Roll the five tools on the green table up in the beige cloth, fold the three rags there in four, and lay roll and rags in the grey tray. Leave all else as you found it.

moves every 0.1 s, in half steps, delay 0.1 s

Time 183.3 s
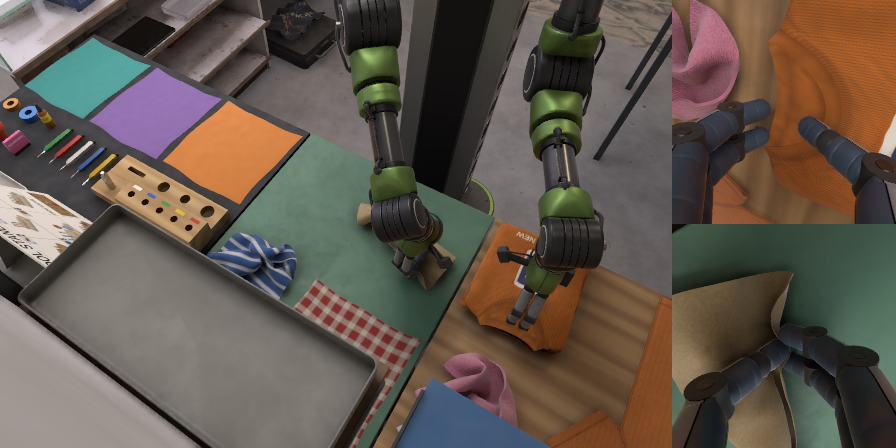C557 R533728367496600493422492438000t500495645i512505648m488504647e511634438 L579716336482593468545537581020t500519646i512482647m488482646e595654425

R501476508
R502476511500498500500
R502476511499496502500
R501476516
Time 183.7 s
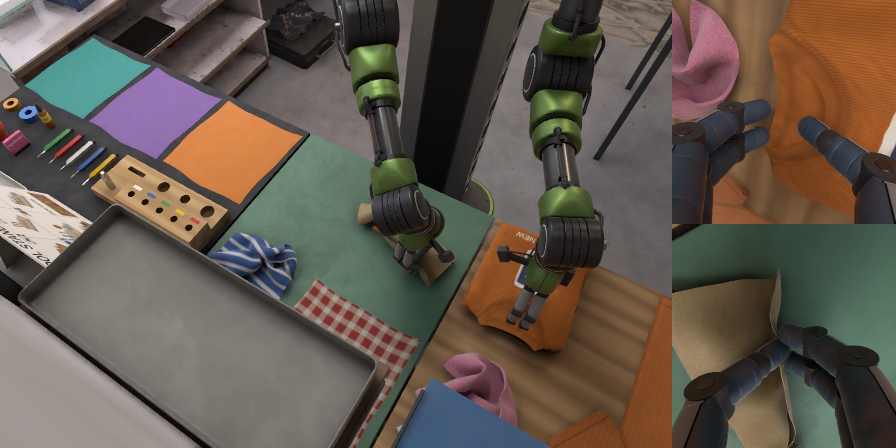C557 R533724368496600492422492438000t500495645i512505648m488504647e510637442 L579716336482593468545537581020t500519646i512482647m488482646e595654425

R502474517496496502500
R501474521496496502500
R502472524496494502500
R503474525
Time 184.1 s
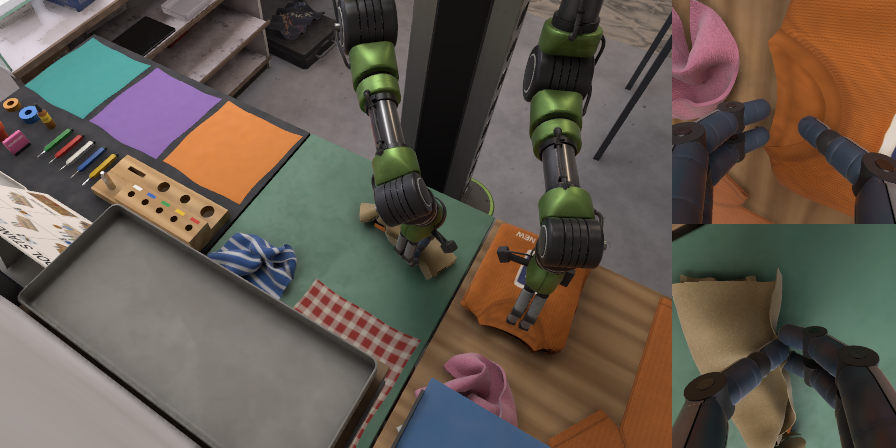C557 R534720371495599490424490436000t500495645i512505648m488504647e510641449 L579716336482593468545537581020t500519646i512482647m488482646e595654425

R502476527498496503500
R502478527498496503500
R502480527498496503500
R502482527498494503500
